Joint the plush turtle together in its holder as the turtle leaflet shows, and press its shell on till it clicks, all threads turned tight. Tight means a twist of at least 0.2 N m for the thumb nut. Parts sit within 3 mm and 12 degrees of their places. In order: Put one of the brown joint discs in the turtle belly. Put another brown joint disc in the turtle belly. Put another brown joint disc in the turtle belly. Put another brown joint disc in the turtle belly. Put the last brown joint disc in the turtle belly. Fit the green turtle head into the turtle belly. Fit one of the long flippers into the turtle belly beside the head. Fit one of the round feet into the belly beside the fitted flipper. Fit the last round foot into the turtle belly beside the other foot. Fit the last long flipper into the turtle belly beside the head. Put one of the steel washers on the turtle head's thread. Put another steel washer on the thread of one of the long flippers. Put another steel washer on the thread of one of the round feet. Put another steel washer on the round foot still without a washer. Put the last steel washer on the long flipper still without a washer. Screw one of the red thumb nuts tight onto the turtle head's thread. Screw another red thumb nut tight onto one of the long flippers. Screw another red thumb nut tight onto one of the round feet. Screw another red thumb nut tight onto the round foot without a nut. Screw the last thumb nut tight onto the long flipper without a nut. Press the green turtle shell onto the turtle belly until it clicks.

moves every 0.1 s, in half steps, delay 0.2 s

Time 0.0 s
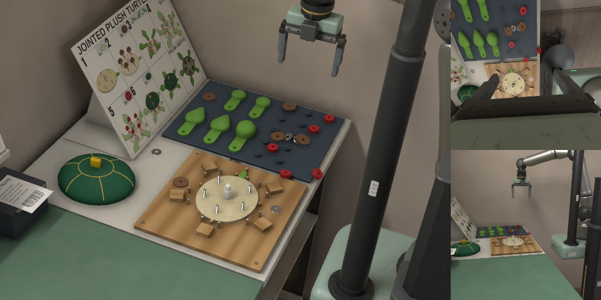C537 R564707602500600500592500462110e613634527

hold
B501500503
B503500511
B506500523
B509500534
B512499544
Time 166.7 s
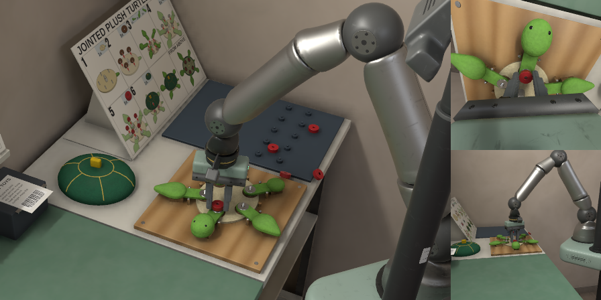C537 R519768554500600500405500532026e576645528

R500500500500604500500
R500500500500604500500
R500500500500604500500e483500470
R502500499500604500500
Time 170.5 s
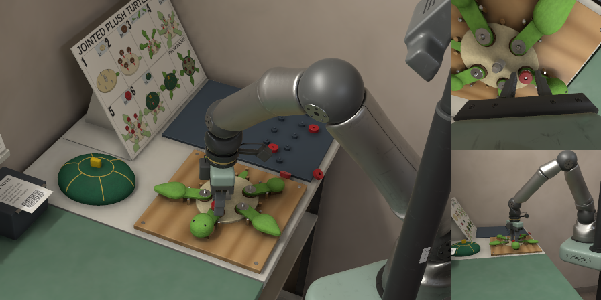C537 R520769554500600500507500400034e557653495

R501452502498496501500
R514438514492482503500
R530438530487466507500
R549466549484458510500
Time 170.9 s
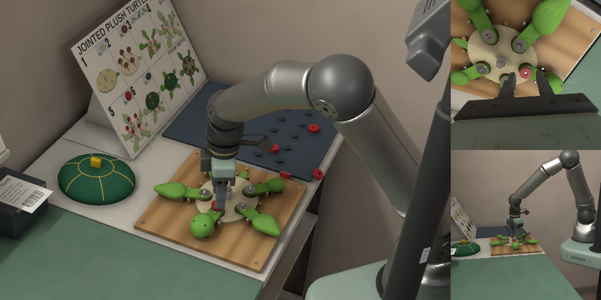C537 R521760555499600498513498401040e563648496

R560498562482458510500
R564512567483458512500e505504575
R567512565484458514500
R567512565486458515500
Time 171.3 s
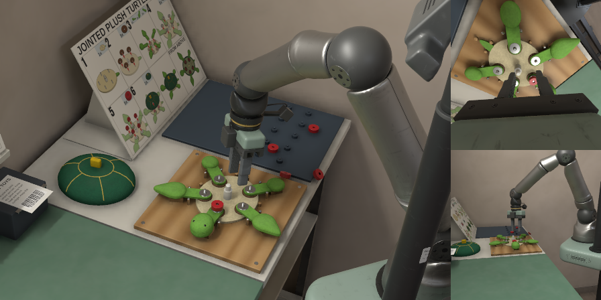C537 R533756568493598484544489411040e568645511

R567512570487458517500
R566512568488458519500
R566514566488460519500
R565516564488460521500
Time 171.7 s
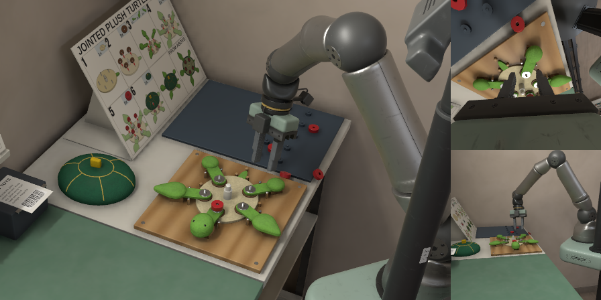C537 R548759583488595471571488431040e570649529

R560522562490462520500
R539534537491470518500e502538565
R517542511494480513500
R504528499498490507500
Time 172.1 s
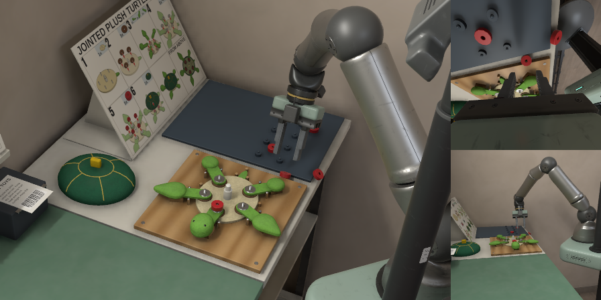C537 R560764595483590459589496454040e572656547

R502510499
hold
hold
R495516493
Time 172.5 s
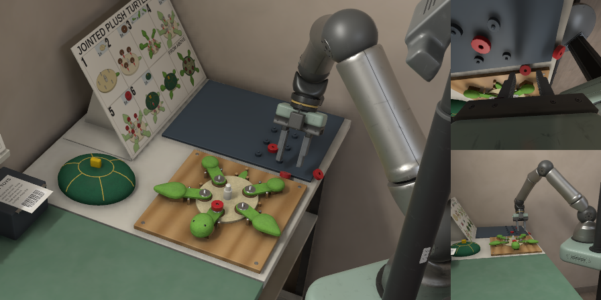C537 R560768595482589458591498458040e572659549

R491532486
R490536484
R495528485500498500500
R497514492
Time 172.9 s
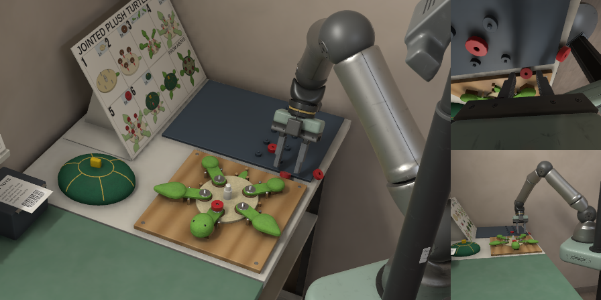C537 R559773592482589458591498458040e571660550

hold
R500500500
R500500500500500500460
hold
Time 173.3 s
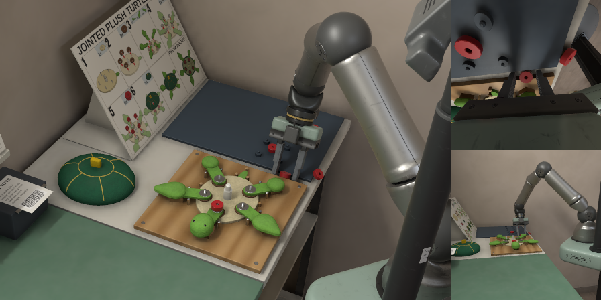C537 R559775591482589458591498459040e570661550

hold
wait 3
R502478506
R503456509501496502500
R503454509508474510500
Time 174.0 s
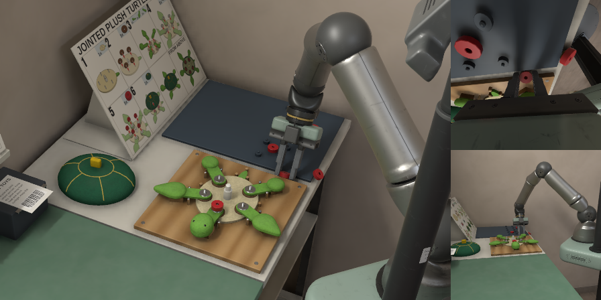C537 R559773592482589458591498458025e571660550

R503464508516448520500
R501468504517436526500
R497470497519432525500e522474479
R490476489519432525500e519474474
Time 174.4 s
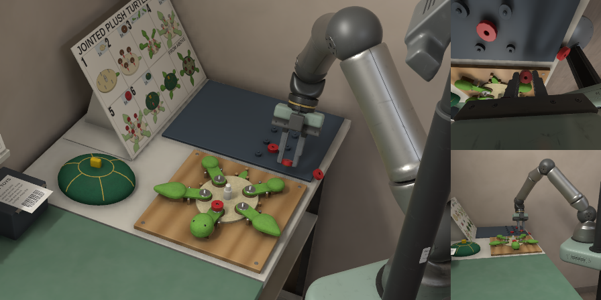C537 R559764593484591461599514491025e576654547

R484482480519430523500
R484490478518430521500
R481496477518430521500
R481498475516430522500
